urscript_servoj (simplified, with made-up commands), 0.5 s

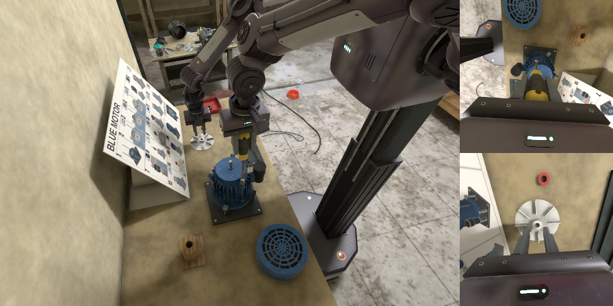R joints 75 36 -122 58 -48 9 30, 535 -338 64, 1 0 -100, -100 1 -1, 26. L joints 128 15 -129 108 -53 26 -90, 449 62 354, 0 1 -100, 100 2 0, 32. Torso joints 910. Base. Camera 577 473 821, -14 -65 -75, -97 25 -3
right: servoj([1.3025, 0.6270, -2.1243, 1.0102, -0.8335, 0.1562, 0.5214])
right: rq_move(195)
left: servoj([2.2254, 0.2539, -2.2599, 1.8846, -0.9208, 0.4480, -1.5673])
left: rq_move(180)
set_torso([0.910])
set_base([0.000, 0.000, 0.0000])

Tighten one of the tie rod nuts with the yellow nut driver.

right: servoj([1.3028, 0.6282, -2.1241, 1.0123, -0.8330, 0.1555, 0.5216])
left: servoj([2.2359, 0.2452, -2.2686, 1.8837, -0.9083, 0.4533, -2.0144])
left: rq_move(255)
